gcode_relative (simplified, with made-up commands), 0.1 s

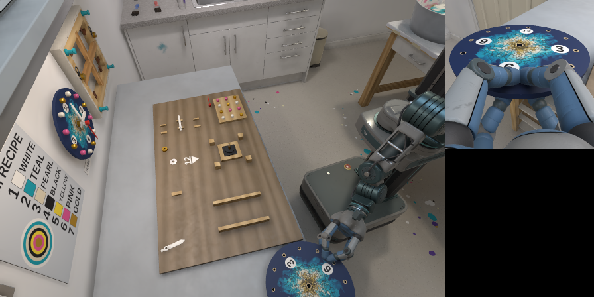R 640 392 34, 84 47 -26, 18 -71 -68, 11, tips 0 -9 154, 9 0 155, 0 21 155, -21 0 154. Base. Camera 967 509 839, -15 -62 -77, -95 31 -6

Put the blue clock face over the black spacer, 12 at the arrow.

G91 G1 X0.3 Y0.0 Z7.2 A1.7 B-2.9 C-0.2 S0.0
M100 (index) 1.1 -0.5 0.8
M100 (middle) 0.5 1.1 1.1
M100 (ring) -0.5 0.0 1.2
